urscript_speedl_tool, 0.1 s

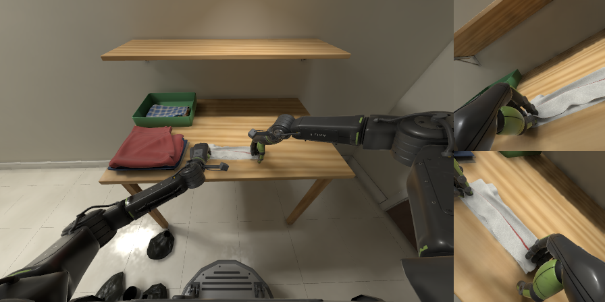R 135 511 459, -6 98 -21, -27 18 94, 42, tips 15 18 125, 21 75 125, 4 75 125, -13 76 122, -27 78 109. L -88 517 472, 10 85 51, 12 50 -86, 0, tips 16 -44 124, 24 -54 127, 3 -45 125, -13 -47 122, -28 -49 110. Base. Head 0 46. Camera 534, 0 72 70, 100 0 0

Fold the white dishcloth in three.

speedl(in_tool([0.000, 0.000, 0.000, 0.00, 0.00, 0.00]), a=5) # right
rq_move(143) # right
set_thumb([0.000, 0.000, 0.000]) # right
set_index([0.000, 0.000, 0.000]) # right
set_middle([0.000, 0.000, 0.000]) # right
set_ring([0.000, 0.000, 0.000]) # right
set_little([0.000, 0.000, 0.000]) # right
speedl(in_tool([0.000, 0.000, 0.000, 0.01, -0.14, -0.17]), a=5) # left
rq_move(255) # left
set_thumb([0.000, 0.000, 0.000]) # left
set_index([0.000, 0.000, 0.000]) # left
set_middle([0.000, 0.000, 0.000]) # left
set_ring([0.000, 0.000, 0.000]) # left
set_little([0.000, 0.000, 0.000]) # left
set_base([0.000, 0.000, 0.00])
set_head([0.00, 0.00])
